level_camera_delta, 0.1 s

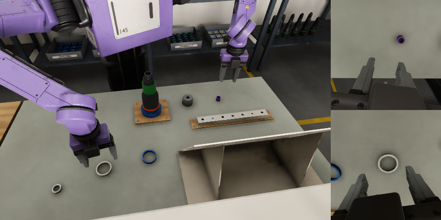R -204 528 307, 0 100 0, -95 0 -30, 74. L 252 509 665, 0 100 0, -100 0 5, 42. Base. Camera 601, -1 72 69, 100 2 0

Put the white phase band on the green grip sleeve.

R493534498499500500500 L500500500 B500500500
